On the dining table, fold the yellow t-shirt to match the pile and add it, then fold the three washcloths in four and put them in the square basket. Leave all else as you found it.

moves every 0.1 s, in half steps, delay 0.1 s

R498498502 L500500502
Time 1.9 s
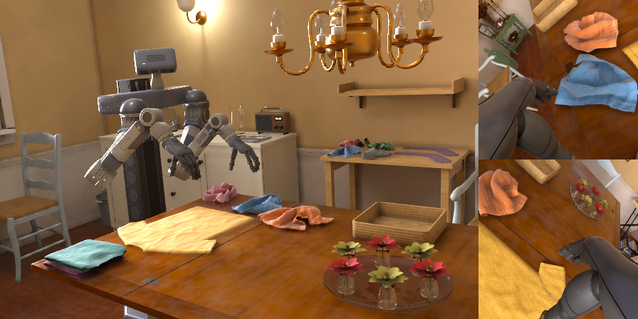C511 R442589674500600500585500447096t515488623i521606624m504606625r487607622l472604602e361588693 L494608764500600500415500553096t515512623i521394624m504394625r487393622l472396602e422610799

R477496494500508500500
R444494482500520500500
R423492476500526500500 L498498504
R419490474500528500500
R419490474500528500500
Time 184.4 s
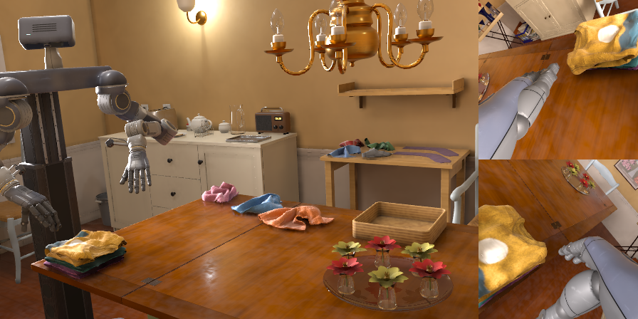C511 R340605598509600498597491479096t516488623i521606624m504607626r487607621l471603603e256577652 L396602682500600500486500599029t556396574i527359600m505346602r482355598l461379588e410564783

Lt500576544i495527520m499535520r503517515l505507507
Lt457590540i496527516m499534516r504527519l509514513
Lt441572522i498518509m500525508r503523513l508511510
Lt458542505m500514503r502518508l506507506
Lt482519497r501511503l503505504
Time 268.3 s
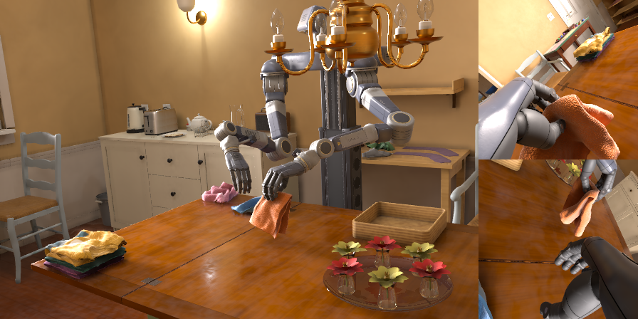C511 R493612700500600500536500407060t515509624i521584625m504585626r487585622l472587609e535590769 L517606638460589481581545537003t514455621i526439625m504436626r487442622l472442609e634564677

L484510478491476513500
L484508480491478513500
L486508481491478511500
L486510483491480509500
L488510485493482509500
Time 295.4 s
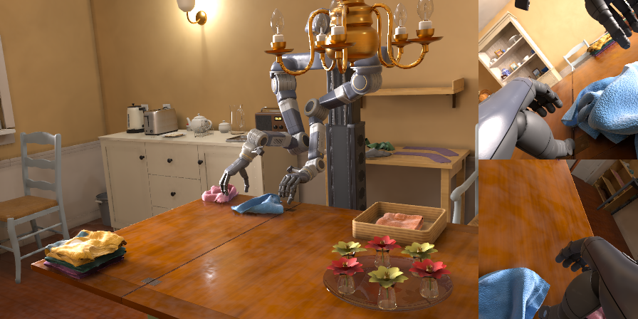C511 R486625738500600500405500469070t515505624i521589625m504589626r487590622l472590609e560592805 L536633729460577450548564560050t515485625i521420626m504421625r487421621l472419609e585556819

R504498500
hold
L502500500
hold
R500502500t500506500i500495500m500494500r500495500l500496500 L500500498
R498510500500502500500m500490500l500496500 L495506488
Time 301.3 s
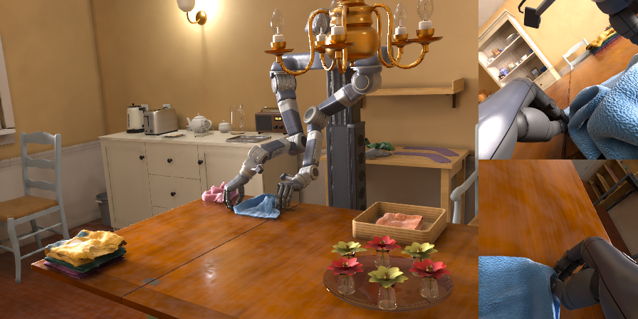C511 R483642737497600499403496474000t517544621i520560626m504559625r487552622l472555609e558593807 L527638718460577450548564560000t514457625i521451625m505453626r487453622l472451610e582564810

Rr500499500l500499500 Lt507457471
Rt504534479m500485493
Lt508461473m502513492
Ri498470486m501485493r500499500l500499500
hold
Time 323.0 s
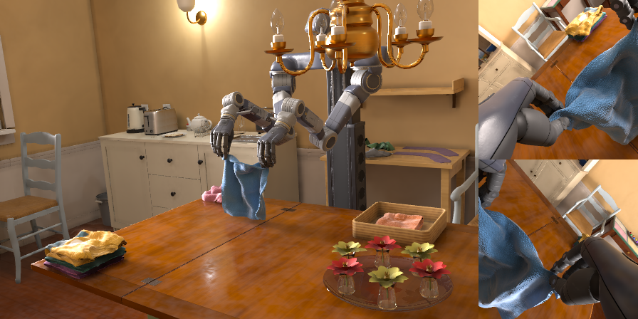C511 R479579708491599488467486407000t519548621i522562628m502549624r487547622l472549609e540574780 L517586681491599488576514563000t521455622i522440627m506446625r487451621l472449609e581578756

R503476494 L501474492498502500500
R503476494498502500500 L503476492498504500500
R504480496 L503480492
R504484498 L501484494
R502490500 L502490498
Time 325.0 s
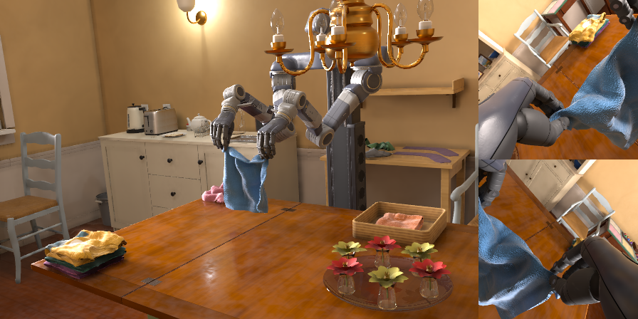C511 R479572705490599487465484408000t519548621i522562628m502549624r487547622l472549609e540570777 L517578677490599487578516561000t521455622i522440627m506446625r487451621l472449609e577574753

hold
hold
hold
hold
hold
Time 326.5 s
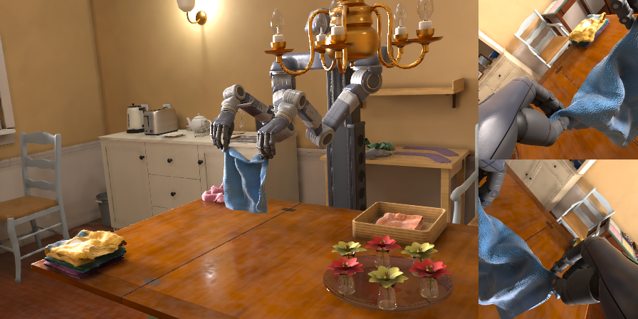C511 R479572705490599487465484408000t519548621i522562628m502549624r487547622l472549609e540570777 L517578677490599487578516561000t521455622i522440627m506446625r487451621l472449609e577574753

hold
hold
hold
hold
hold
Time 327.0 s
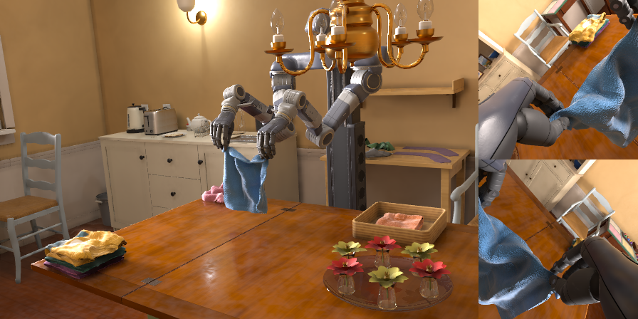C511 R479572705490599487465484408000t519548621i522562628m502549624r487547622l472549609e540570777 L517578677490599487578516561000t521455622i522440627m506446625r487451621l472449609e577574753

hold
R502504502498500502500 L502504502498502502500
R502510502 L502510504
R504512502 L502514504
R502514504498502500500 L502516504
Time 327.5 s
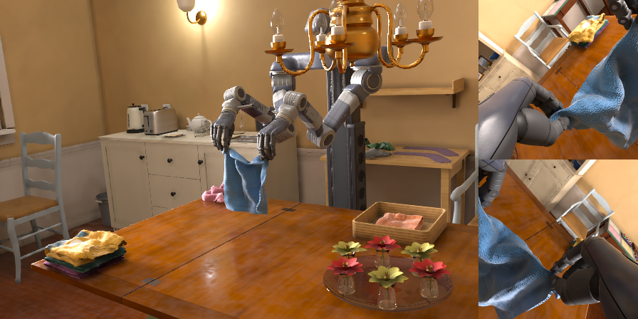C511 R480573705489598486466483408000t519548621i522562628m502549624r487547622l472549609e540571778 L517579677489598486578517560000t521455622i522440627m506446625r487451621l472449609e578575754

R502516504 L502516504498500502500
R505516506498500502500 L504516504
R505518506 L507518505
R507520505 L507518507498500500500
R507520507498500500500 L505520508
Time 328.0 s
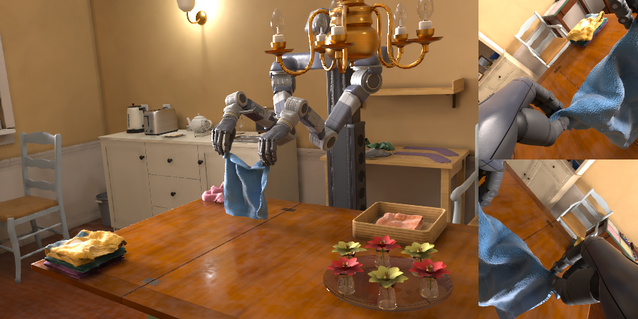C511 R480579706488598485465481408000t519548621i522562628m502549624r487547622l472549609e542574781 L518585678488598485578519560000t520455622i522440627m506446625r487451621l472449609e581578755

R507522509496500502500 L505520508498500502500
R509522511 L509522511496500502500
R513522513498500502500 L514522515496500502500
R516522518498500502500 L518520518498500502500
R521524524498500502500 L519520524498500502500
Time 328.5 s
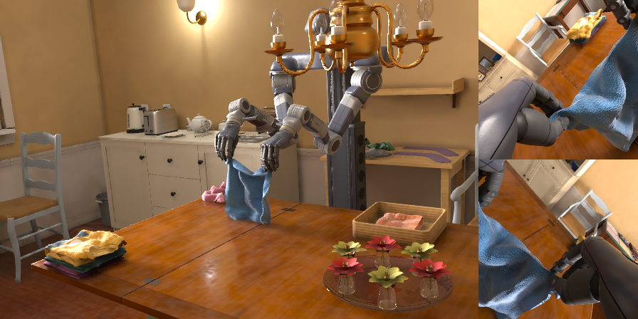C511 R482585709486598483466479409000t519548621i522562628m502549624r487547622l472549609e545579786 L520591681487598482578521559000t520455622i522440627m506446625r487451621l472449609e586583759

R523524528496500502500 L521522528498500502500
R523524530 L525522530498500502500
R525526532498500500500 L527522531496500502500
R525526532498500500500 L525524532
R525528532498500502500 L525526530
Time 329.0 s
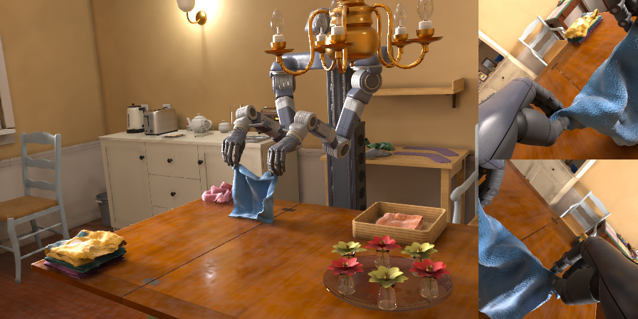C511 R489592716485597480466476409000t519548621i522562628m502549624r487547622l472549609e549587796 L526597688485597480577525559000t520455622i522440627m506446625r487451621l472449609e596590765

R525530530e519522544 L525528530
R525532530e517520545 L525530532
R525534532e511520549 L526530534500500500500
R528534533e510520555 L527530531
R528532533 L527530531
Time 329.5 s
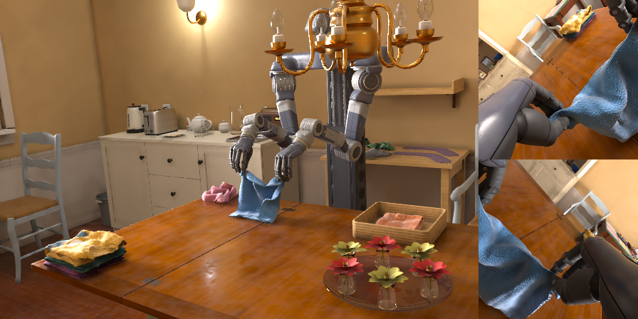C511 R495601725484597480466475409000t519548621i522562628m502549624r487547622l472549609e553594810 L533605696484597480577525559000t520455622i522440627m506446625r487451621l472449609e610596770

R526532534 L526530534
R525534532 L526530534
R525532530 L525530532
R525528530 L525528530
R525526530 L523526528
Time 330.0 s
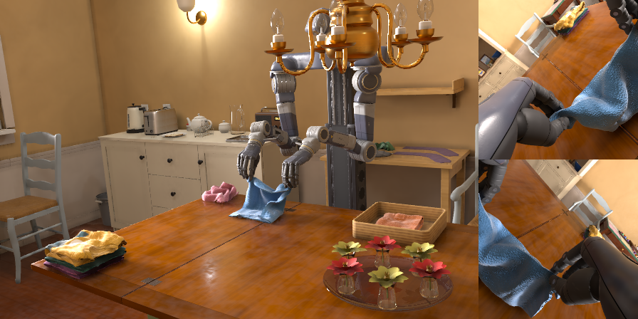C511 R502610733484597480466475409000t519548621i522562628m502549624r487547622l472549609e554598827 L539614705485597480577525559000t520455622i522440627m506446625r487451621l472449609e626598772

R525526528 L523524528
R523524528 L523522528
R521524526 L521522526
R519522524 L521520524
R521520524 L521520524
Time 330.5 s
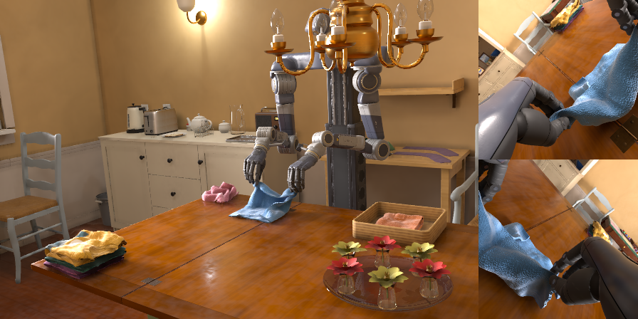C511 R508617740484597480466475409000t519548621i522562628m502549624r487547622l472549609e551598842 L545621712485597480577525559000t520455622i522440627m506446625r487451621l472449609e640598771

R520520522 L518518522
R518518520 L516516522
R516516520 L516514520
R516514518 L516514518
R514512517 L514512517e527494489
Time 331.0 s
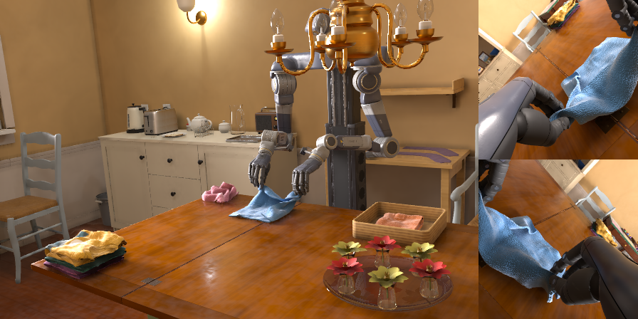C511 R513623746484597480466475409000t519548621i522562628m502549624r487547622l472549609e548596853 L550626718485597480577525559000t520455622i522440627m506446625r487451621l472449609e650596770

R512510515 L512510515
R507506509 L507506509
hold
hold
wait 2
R502498500498496498500 L502496500500494500500
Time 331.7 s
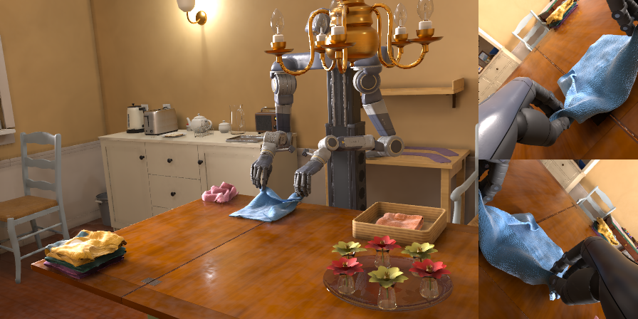C511 R514625748484597480466475409000t519548621i522562628m502549624r487547622l472549609e547595858 L552628720485597480577525559000t520455622i522440627m506446625r487451621l472449609e654595769

R502498500498494498500 L504494500500488500500
R502498500500492498500 L504490498500484500500
R504498500500490498500 L504490498500482498500
R504498498498490496500 L504488498500480498500
R504500498498490496500 L504488496502478498500
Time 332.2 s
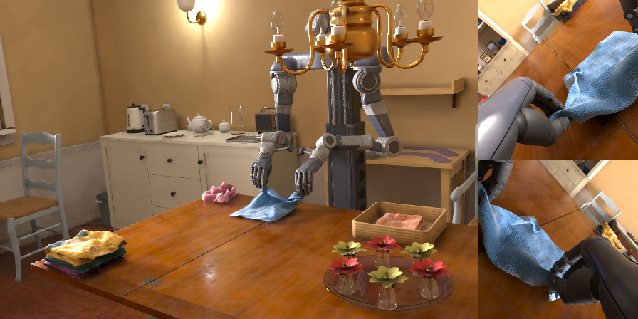C511 R515624748487597478471475407000t519548621i522562628m502549624r487547622l472549609e547595858 L552626720488597478570524567000t520455622i522440627m506446625r487451621l472449609e652596769

R504498498498488496500 L504488496502478498500
R504496500498488496500 L504488496502476496500
R504498500498488496500 L504488498502476496500
R504498498498488496500 L504488498500476496500
R504496498500488498500 L504490496502474496500
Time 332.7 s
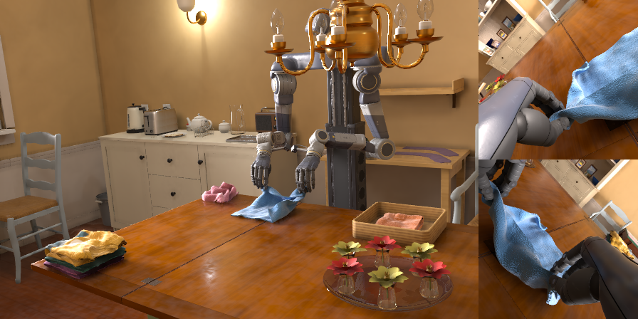C511 R516624747494597475480474405000t519548621i522562628m502549624r487547622l472549609e547596857 L553623718495597478554521581000t520455622i522440627m506446625r487451621l472449609e645597770

R504498498500488500500 L502490496501474494500
R504498498500488500500 L502490496501476494500
R504498498500490500500e495502492 L502490496503476494500
R504498498500490500500 L503490494503476494500
R504498500500490500500 L504492496501478494500
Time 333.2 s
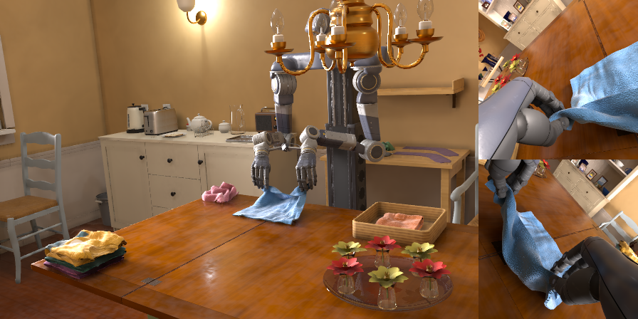C511 R517624746497597474491474404000t519549621i522562628m502549624r487547622l472549609e547596855 L554620717505598480534517592000t520455622i522440627m506446625r487451621l472449609e634599771

R504498500500492500500 L502494496501480494500
R504498500500492500500 L502494496501480494500
R502498500500492500500i497464483 L504494496502484496500
R504498500500494500500 L502494498502486496500
hold
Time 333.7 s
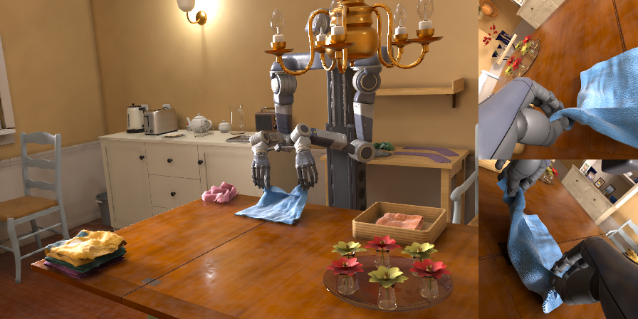C511 R517624746500597474499474403000t519549621i522562628m502549624r487547622l472549609e548597852 L555619715514598483517514597000t520455622i522440627m506446625r487451621l472449609e624598771

L502498500
hold
hold
hold
R498496496 L500502498500502502500
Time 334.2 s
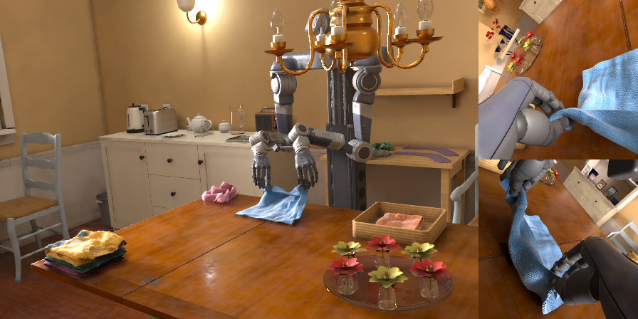C511 R518624745500597474500474403000t519549621i522562628m502549624r487547622l472549609e548597852 L555618715516598484514514598000t520455622i522440627m506446625r487451621l472449609e622598771

R493494493502502500500 L497504494500504502500
R493492493504502500500 L495504492500504502500
R493490491504502500500 L495504492502504502500
R491490489504504500500 L495506490502506502500
R491490489504504500500 L495506490502506502500
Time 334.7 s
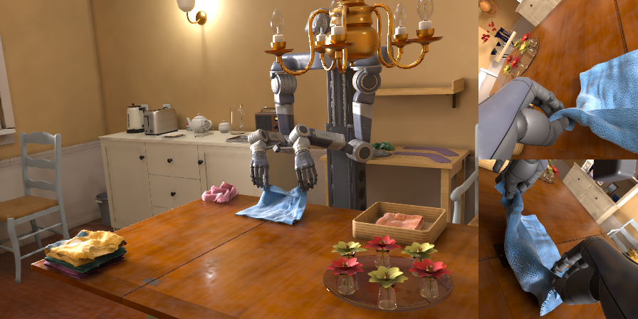C511 R515622743500597477498477403000t519549621i522562628m502549624r487547622l472549609e550598846 L554620713514598485517513598000t520455622i522440627m506446625r487451621l472449609e622598771

R491492489504504502500 L495508490502506502500
R489494487506504501500 L493508489502506502500
R486494485506504499500 L493508489502508502500
R486494483504504500500 L493508489502508502500
R484498484506506501500 L493510487502510502500
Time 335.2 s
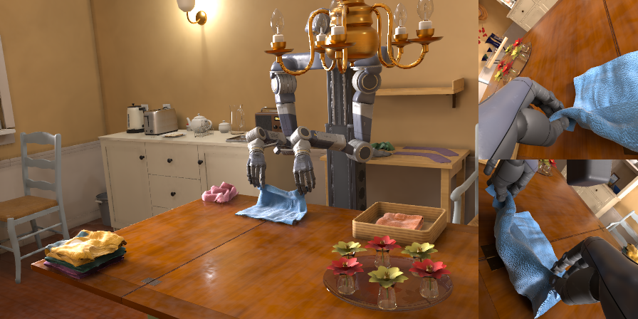C511 R512620739499598481494481402000t519549621i522562628m502549624r487547622l472549609e554599835 L551622710511598486524511596000t520455622i522440627m506446625r487451621l472449609e622598771

R484500484508506501500 L491508487502514504500
R484500482508508499500 L491510487504518504500
R484502480506508499500 L493510487504518504500
R484504480506508499500 L491510487504518504500
R482506480508510499500 L490510485504520504500
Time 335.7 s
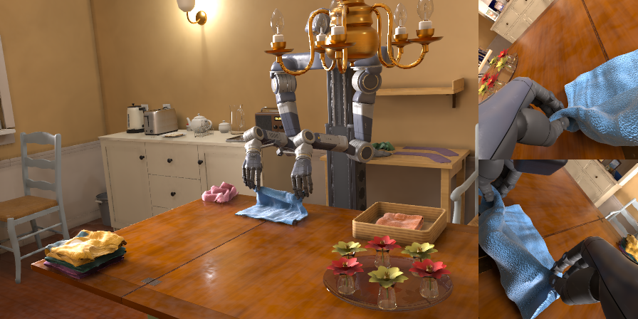C511 R507621734499599488487488402000t519549621i522562628m502549624r487547622l472549609e557597822 L548625706507599489538508592000t520455622i522440627m506446625r487451621l472449609e623598771

R482506480508510499500 L491510487504520504500
R482508480508510499500e505484453 L491512487504520504500
R482510480508510499500 L491512487504520502500
R484512482508510499500 L491512487504520502500
R484514482506510499500 L491514489504520502500
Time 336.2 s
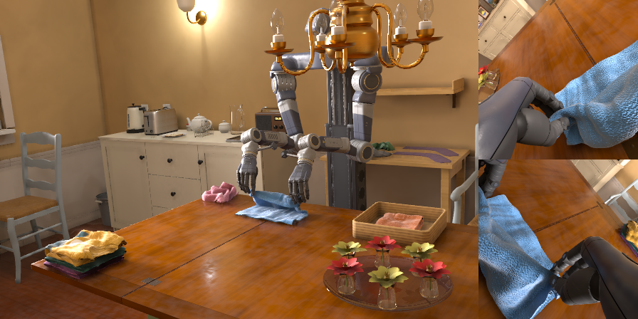C511 R502624728499600496478496403000t519549621i522562628m502549624r487547622l472549609e558593809 L545629702503600492555505584000t520455622i522440627m506446625r487451621l472449609e622598770

R484516482506510499500 L491514489504518502500
R484520484506510499500 L493514489504518502500
R486522485506512497500 L493514491504518502500
R486520485506510497500 L495514492504518502500
R489520487506510499500 L495512492502518502500
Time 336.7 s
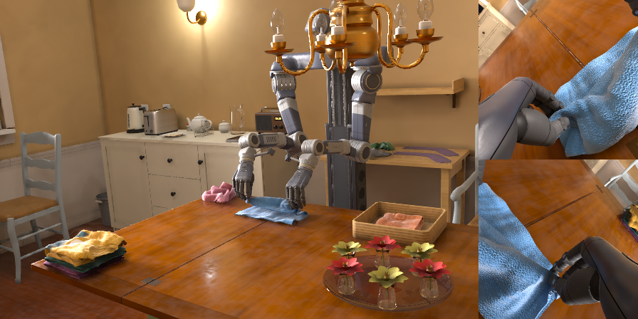C511 R497629723501600502468503405000t519548621i522562628m502549624r487547622l472549609e557590802 L542633699501600496569502573000t520455622i522440627m506446625r487451621l472449609e620598769

R491520489504508500500 L495512494502514502500
R493516491502506500500 L496510496502512502500
R493516493502506500500 L498510496500510502500
R493516495502504500500 L498510496500508502500
R493514495502504500500 L498510498502506500500
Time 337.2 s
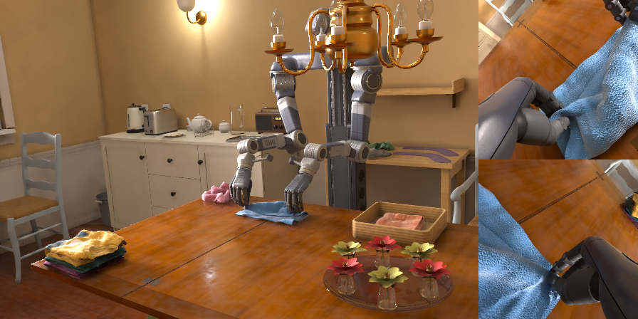C511 R495635720503600506462506408000t519548621i522562628m502549624r487547622l472549609e556588797 L541637697499600498577502564000t521455622i522440627m506447625r487451621l472449609e618597767

R495514494502504500500 L498508498500506500500
R497512494502504500500 L500506500500506500500
R498510496502504500500 L500506500500506500500
R498510498500504500500 L500506500500506502500
R498508498 L500506500500506502500
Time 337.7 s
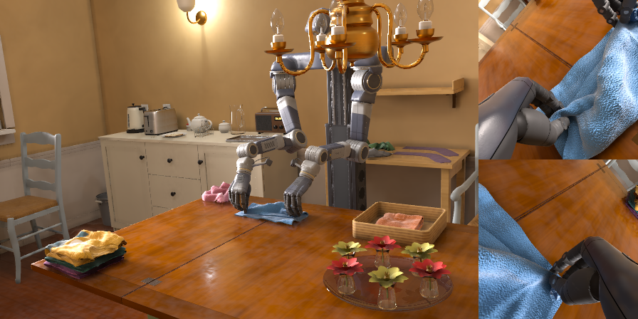C511 R494639719503600508459508409000t519549621i522562628m502549624r487547622l472549609e554587795 L541639696499600499581502559000t521455622i522440627m506447625r487451621l472449609e617597766

R500506502500502500500
hold
R500500502
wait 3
L500500504
R500500504
hold
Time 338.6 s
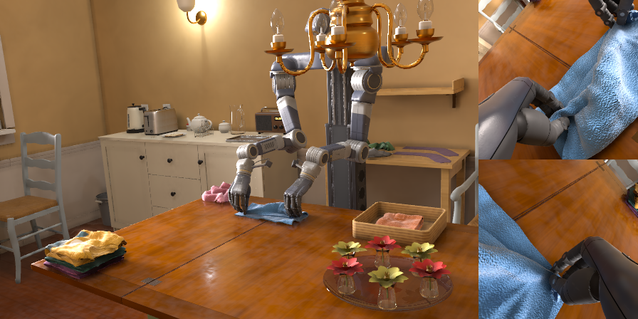C511 R493640718503600507458508410000t519549621i522562628m502549624r487547622l472549609e554586795 L540640696498600499582502557000t521455622i522440627m506447625r487451621l472449609e617597766

R500500502
hold
hold
R500502500t502530480i497467485m503493495r500501500l500501500 L500502500t500467479i497527487m499510494r500499500l500499500
R498504498t499513493i498479492m502500498r500507500l500505500 L498506500t498483491i498516493m499503497r500494500l499494501
R498502498t497492502i499494497m501508501r500511500l500511500 L496504498t495505501i499504498m498495500r500491500l500490500
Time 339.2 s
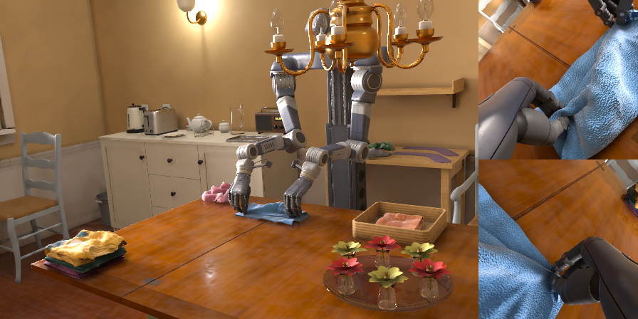C511 R493640718503600507458508410000t519549621i522562628m503550624r487547622l472549609e554586795 L540640696498600499582502557000t521455622i522440627m505447625r487450621l472449609e617597766

R500500496t496488503i499495497m500507501r500508500 L496502498t494510502i499502499m499495500r500491500l500492500
R500500496t495479504i498500497m501514502r500511500l500509500 L496502498t494517503i499497499m499489501r500490500l500492500
R498502496t496484503i499499498m501508501r500504500 L498502498t494514502i499499499m500493501r500495500l500495500
R498500498t497482501i500506499m500508500r500508500l500508500 L500502498t495518501i499493499m500492500r500493500l501493500
R500498498t498487501m500502500r500504500l500505500 L500502498500500498500t496515501m500498500r500497500
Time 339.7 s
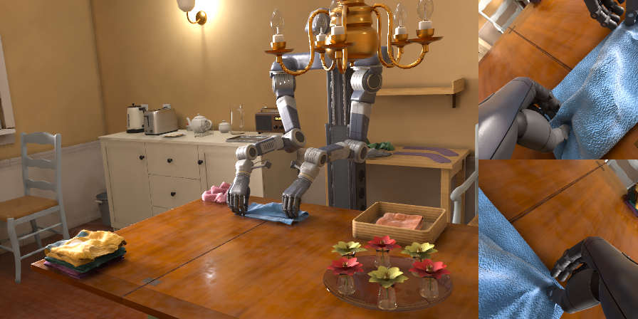C511 R492640717503600507458508410015t515531624i521560625m504563626r487561622l472562609e553586794 L539640696498600499582503557014t515466624i521438625m504436625r487438621l472436609e616597766

R500500498t498486500i500506501m500504500r500506500l500507500 L498502498t497516500i500493500m500496500r500495500l500494500
R498500496t499490499i500505501m500504500r500505500l500505500 L498502498t499514500m500496500r500495500l500495500
Rt500492499i500505501m500504500r500505500l500505500 L500502498t499512500i501497501m500496500r500495500l500495500
R500498498t500494499i500505500m500505500r500505500l500505500 L500502498t500510500i501496501m500495500r500495500l500495500
R500498496t500497500 L500502498t500507500i500497500
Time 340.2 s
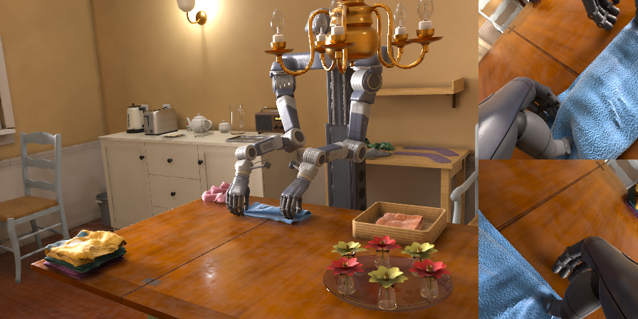C511 R492640716503600508458508410038t514516624i521569626m504569625r487569622l472571609e552585793 L538640695499600499582502557038t513483624i521430625m504430625r487430621l473428609e614597765

R498498496t500499500 L498502498t501507500i500496500m500496500r500496500l500496500
R500500496t500502501 Lt501505500m500497500r500497500l500497500
R500500498t501505501 L498502500t501505500i500496500m500496500r500495500l500495500
R500498500500500500500t501506501 L498502498i500497500
R500498500t501506500 L498502498t502504501i500495500m500496500r500496500l500496500
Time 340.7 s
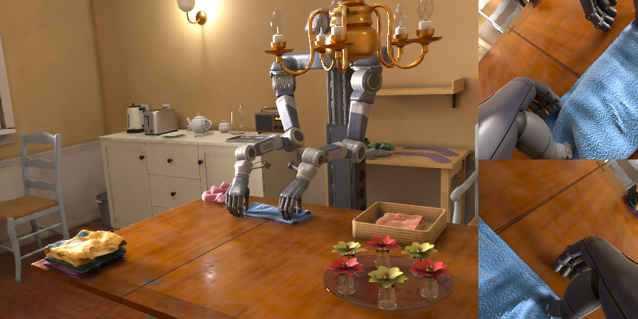C511 R491640715503600508458508410041t515516624i521572625m504572625r487572622l472574609e552584792 L537640694499600499582502557049t514489623i521425626m504424625r487424621l472422609e613596764

Rt500506500 L498502498m500497500r500497500
L496502500t502503501i500495500m500495500r500496500l500496500
Rt500504500 L496502500i500497500e488498503
Rt500503499 L496502500t502503500i500496500m500495500r500496500l500496500
Rt500503499 L498502498t502501500m500497500r500497500l500497500
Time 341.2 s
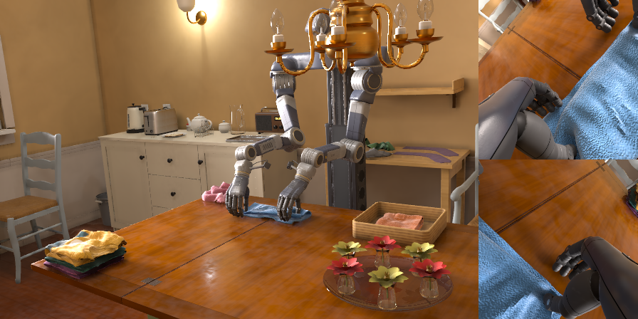C511 R491640715504600508458509410035t515522625i521572625m504572625r487572622l472574609e552584791 L535640693499600499582502557060t514493624i521419626m504419625r487419621l472416609e611596764

L498502498t502502500i500496500m500496500r500495500l500496500
L496502498
Lt502502500i500495500m500496500r500495500l501498500
Rt499500500 L496502500i500497500r500497500l501498499
L496502498t502500500
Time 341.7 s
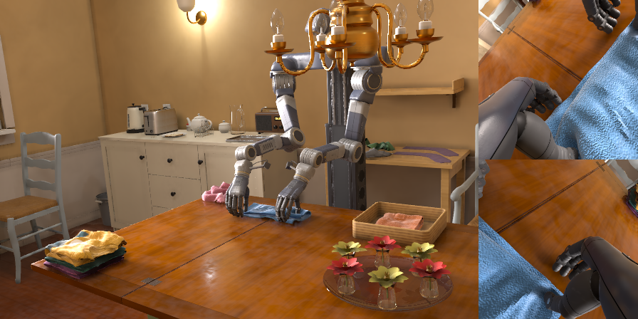C511 R491640715504600508458509410033t515523624i521572625m504572625r487572622l472574609e552584791 L535640692499600499582501557070t515498624i521413626m504413625r487412621l472411609e609595764

L496502498t502498501
R500498502t499496501i500503500m500502500r500503500l500503500 L496500498l499497499
R500488502 L498490498t501495501
R500476502t499495501e505492489 L502478498
R500470502t500497500 L502472496t500495500
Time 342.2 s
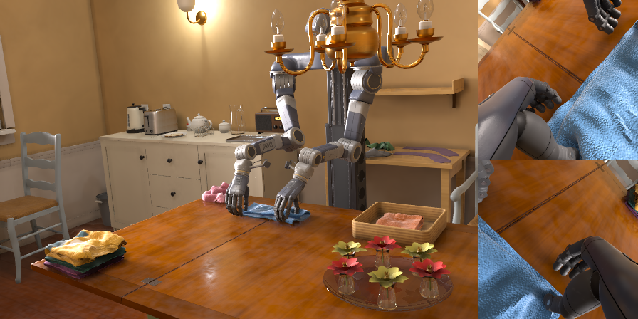C511 R491639715504600508458509410039t515520625i521574625m504574626r487575622l472577609e552584791 L534639691499600499582501557070t516497625i521412626m504412625r487411621l473412609e608595763

R502470504500498500500t500497500i500503500m500503500r500503500l500502500 L504470496t499504500i500494500m500494500r500494500l499493497
R495468515498492500500t501496500i500505500m500505500r500505500l500505500 L508468499500506500500t499508500i500491500m500491500r500491500l500493497
R489464527496486500500m500505500 L510466503500514500500l500493497
R486464536496482500500 L512466503500518500500l499493497
R485462534496482500500 L512466503500516500500
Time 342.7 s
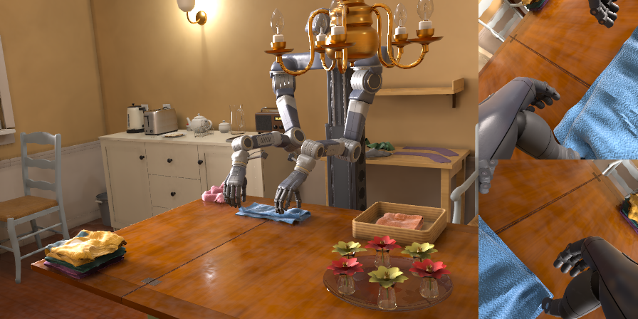C511 R489630718503600506464507407049t515515625i521579625m504579626r487579622l472582610e553584791 L535631691499600499586502551084t515502625i521404626m504404625r487403621l474408608e607595762

R485464534498482500500 L514466503502516500500
R485464534498484500500 L515466505502518500500
R485464534496484500500 L514468503500516498500
R486464536496482500500 L514468503500516498500
R486464536496482500500 L514466503500516500500
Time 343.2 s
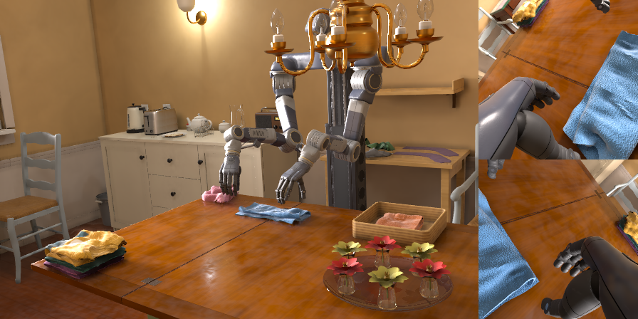C511 R485620727501600503481503402049t515515625i521579625m504579626r487580622l472582610e549585793 L539622691500600499593501537085t515503625i521403626m504403625r487402621l473405607e606594759

R485464534496484500500 L512466503500516500500
R487464532498484500500 L513468505502516500500
R487466530498484500500 L514470503502516500500
R492478521498490500500 L510480501500510498500
hold
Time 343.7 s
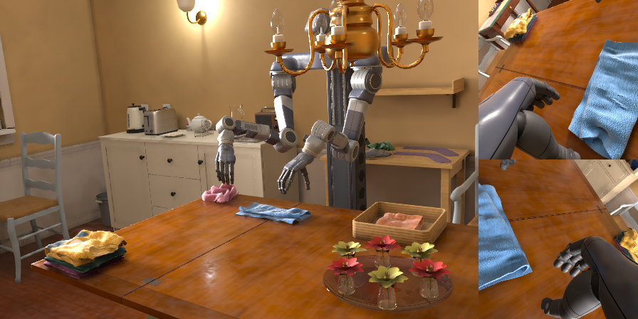C511 R481611735500600500496500400049t515515625i521579625m504579626r487580622l472582610e544585792 L542613692499600500597500523085t515503625i521403626m504403625r487402621l473405607e604592756

L500500502500500500500
L500500502
hold
L497500508500506500500
L493500513500512500500
